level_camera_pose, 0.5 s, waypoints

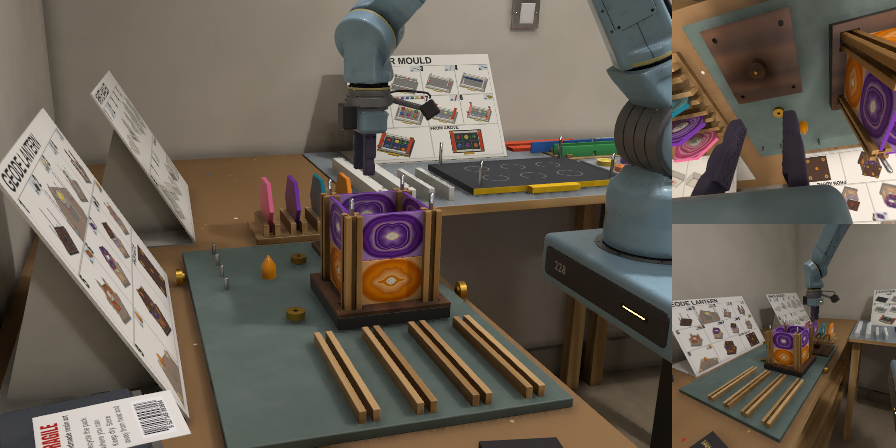R 48 237 1086, 0 100 0, 26 0 -96, 38. Base. Camera 406, 0 29 96, 100 0 0
R512559521500600500526500404038 B500500500

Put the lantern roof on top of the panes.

R511580531500600500526500403038
